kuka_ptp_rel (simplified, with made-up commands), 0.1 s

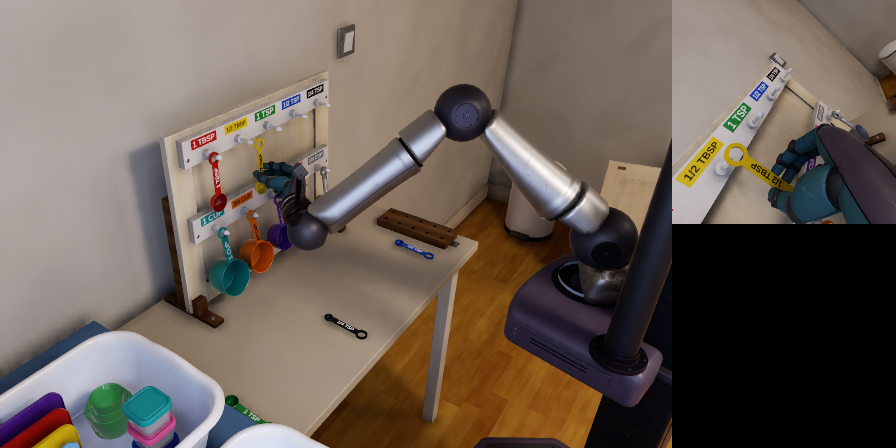R joints -30 53 20 78 65 -84 38, 684 298 334, 98 18 -1, 18 -98 0, 11, tips 16 33 125, 24 59 126, 6 58 125, -10 41 59, -22 41 53. Torso joints 650. Base. Camera -231 987 904, 60 -60 -52, -70 -71 1

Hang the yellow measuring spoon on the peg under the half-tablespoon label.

PTP_REL {A1 -0.50, A2 1.41, A3 -1.07, A4 -1.57, A5 -1.06, A6 -0.81, A7 -0.31}
GRIP(0.0)
